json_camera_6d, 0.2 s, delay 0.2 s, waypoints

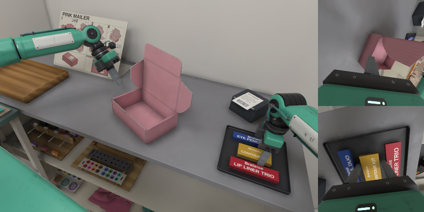R 352 164 709, -4 79 61, -39 55 -74, 66. L -168 -101 871, 49 82 29, 71 -18 -69, 0. Base. Camera 1423, 4 -79 -61
{"right": {"position": [0.352, 0.164, 0.709], "rotation": [0.920, 0.267, -0.286, -0.390, 0.548, -0.740], "gripper": 0.066}, "left": {"position": [-0.168, -0.101, 0.871], "rotation": [0.514, -0.537, 0.669, 0.705, -0.179, -0.686], "gripper": 0.000}, "base": [0.000, 0.000, 0.000]}

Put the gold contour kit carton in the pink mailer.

{"right": {"position": [0.351, 0.169, 0.712], "rotation": [0.924, 0.263, -0.279, -0.381, 0.552, -0.742], "gripper": 0.066}, "left": {"position": [-0.168, -0.101, 0.871], "rotation": [0.517, -0.536, 0.668, 0.703, -0.179, -0.688], "gripper": 0.000}, "base": [0.000, 0.000, -0.001]}
